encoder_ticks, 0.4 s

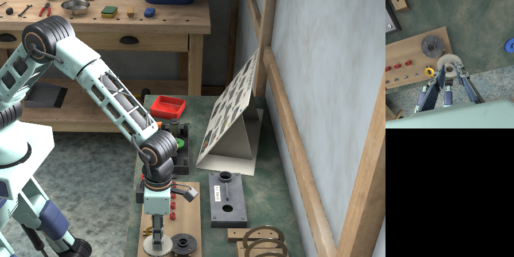R joints 17 36 -2 91 2 53 -32, 538 -166 95, -1 1 -100, 22 -97 -1, 29. Torso joints 367. Base. Camera 799 -1054 1051, -16 81 -56, 98 22 3
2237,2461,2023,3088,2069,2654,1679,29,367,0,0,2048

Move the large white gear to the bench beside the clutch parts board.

2314,2543,2018,2982,2071,2673,1601,0,367,0,0,2048
